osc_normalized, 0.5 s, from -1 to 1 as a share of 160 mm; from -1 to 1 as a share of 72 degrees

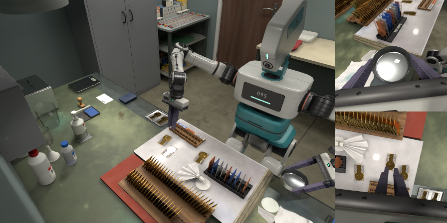R 486 -291 179, 19 -2 -98, 0 -100 2, 15. L 337 278 92, 42 -64 -64, -84 -55 0, 104. Base. Camera 1140 313 942, -57 -55 -60, -68 73 -3

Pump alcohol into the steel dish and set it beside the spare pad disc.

[0.000, 0.000, 0.000, 0.000, 0.000, 0.000, 0.77, 0.026, 0.022, -0.451, 0.000, 0.000, 0.000, -0.47, 0.000, 0.000, 0.000]
